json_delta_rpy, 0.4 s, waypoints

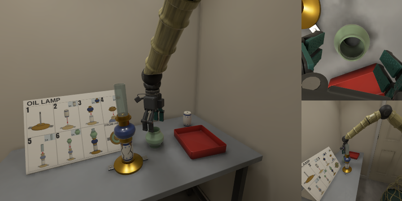R 906 -155 112, 1 0 -100, 64 -77 1, 102. Base. Camera 352 82 422, 88 -36 -30, -39 -92 -5

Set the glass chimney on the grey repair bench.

{"arm": {"position": {"x": -9.0, "y": 20.0, "z": 146.1}, "rotation": {"roll": -0.2, "pitch": 0.1, "yaw": 4.6}, "grip": 0.62}, "base": {"forward": 0.2, "left": 0.0, "turn_left": 0.0}}
